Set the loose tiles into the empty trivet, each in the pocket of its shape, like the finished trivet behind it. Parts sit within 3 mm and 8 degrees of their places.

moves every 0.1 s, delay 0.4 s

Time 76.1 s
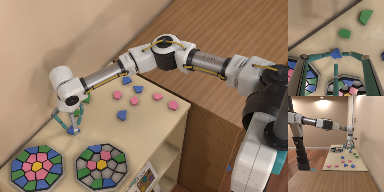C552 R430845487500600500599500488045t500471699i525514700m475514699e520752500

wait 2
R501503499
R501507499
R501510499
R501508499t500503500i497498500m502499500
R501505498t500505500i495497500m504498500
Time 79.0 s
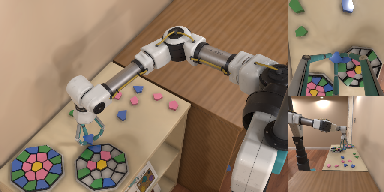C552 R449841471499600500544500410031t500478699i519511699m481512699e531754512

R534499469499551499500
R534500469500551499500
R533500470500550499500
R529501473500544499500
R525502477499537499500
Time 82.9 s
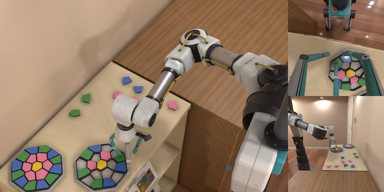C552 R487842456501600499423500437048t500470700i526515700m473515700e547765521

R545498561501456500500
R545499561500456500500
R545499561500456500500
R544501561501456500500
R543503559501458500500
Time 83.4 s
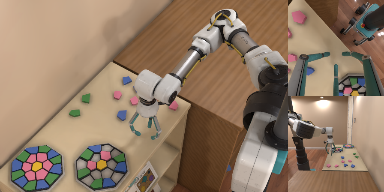C552 R505842483500600499476500403048t500469700i526515700m473515700e574755537

R539505552501463500500
R532507542501469500500
R521506528501478500500
R512505516501487500500
R505502506
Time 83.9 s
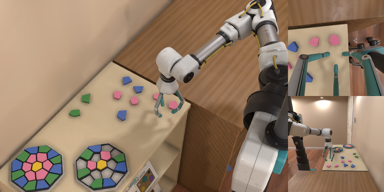C552 R524842510500600500539500408048t500469700i526515700m473515700e604746541

hold
hold
hold
R500503499
R500507499500499500500
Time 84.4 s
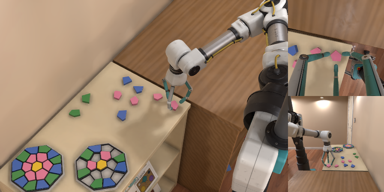C552 R531845520500600500561500421048t500469700i526515700m473515700e616743540

R500509499
R500508499t500503500i498499500m503498500
R500505499t500506500i496497500m505497500
R500503498
Rt500506500i496497500m505497500
Rt500501500i496498500
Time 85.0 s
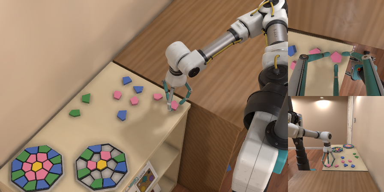C552 R531848520500600500562500421048t500470700i526515700m474515700e615743540

R501499499t500504498i495497498m505497498
Rt500508497i490495496m510494496
Rt500512496i486493495m514492495
R500498498t500511497i487493496
R498492496500501500500
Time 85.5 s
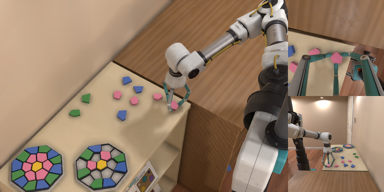C552 R531849520500600500562500421037t500475700i522512700m479512700e615744540

R495486492500502500500e497495501
R486480482500506500500m514491496e488495503
R476479469500509500500
R463483455500514500500
R456489445500517500500
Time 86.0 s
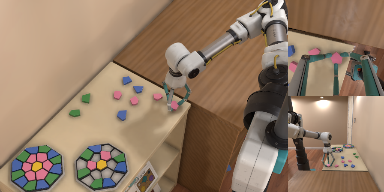C552 R531848520500600500561500421035t500477698i521512699m479512699e615744540

R451494440500519500500
R450496438500520500500
R449498437500520500500
R449498437500520500500t500509498i487494496m514491495e427518483
R450499437500520500500e427516477
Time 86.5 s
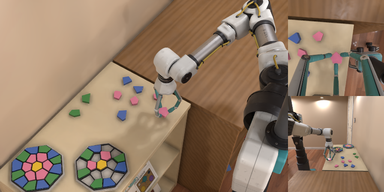C552 R518842504500600500546500411035t500477698i521512699m479512699e601745542

R450499437500520501500
R450499437500520501500
R450499437500520501500
R450499437500520501500
R451500439500520501500
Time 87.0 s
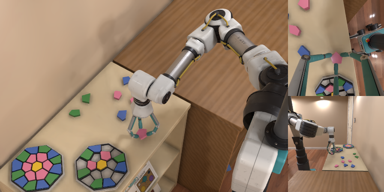C552 R496841477501600500518500402035t500477699i521512699m479512699e569754535

R456500445500517501500e451509457
R464501454500514501500e461505462
R476500469500510501500
R486500482
R495500493500503501500
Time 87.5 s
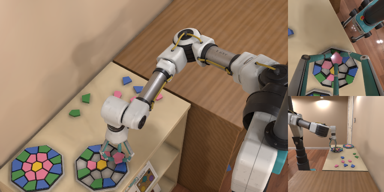C552 R475842450500600500488500401035t500477699i521512699m479512699e540761518

R499500497
hold
hold
R501502499i487495497
R501504499
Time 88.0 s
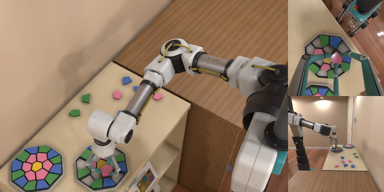C552 R466842440500600501477500403035t500477699i521512699m479512699e529763506

R501506499
R500505499t500507499i490496498m511493497
R500504499t500502500i497498499m504498499
Rt500499500i501500500m499500500
Ri501501500m499501500
Rt500498500i501501500m499501500
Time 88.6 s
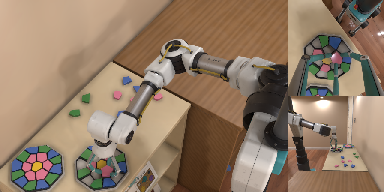C552 R466844440499600500476500403035t500477699i521512699m479512699e529763506

Rt500498500i502501500m499501500
hold
Rt500498500m498501500
hold
Rt500498500
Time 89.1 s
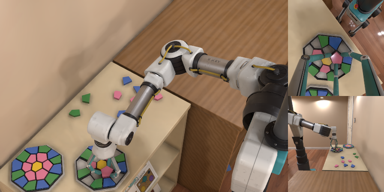C552 R466845440499600500476500403039t500475699i523513699m477513700e529764506

Ri501501500
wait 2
R501497501t500499500m499500500
R502494506500499500500
R504491518500496500500
R507490532500493500500
R509492549500490500500
R512495560500488500500
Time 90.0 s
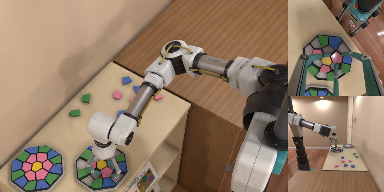C552 R466845440499600500476500403045t500471699i525514699m475515700e529764506

R513497568500486500500
R514498571500486500500
R514498572500485500500e541485532
R514499572500485500500e539485528
R514501572500485499500e537486524
